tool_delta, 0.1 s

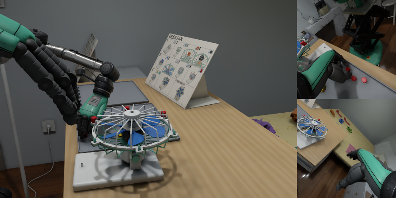R -150 120 274, 0 100 0, 92 0 40, 96, tips 15 -12 123, 21 106 124, 4 106 125, -13 107 122, -28 104 102. L -216 422 825, -21 98 6, 28 0 96, 11, tips 15 -28 124, 15 -65 126, 6 -43 74, -10 -40 66, -22 -39 59. Base. Camera 442, 0 34 94, 100 1 0

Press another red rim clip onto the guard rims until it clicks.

R500500500t500500500i500500500r500500500 L500500500500500500496t500497500i500504500m500500500r500500500l500500500 B500500500
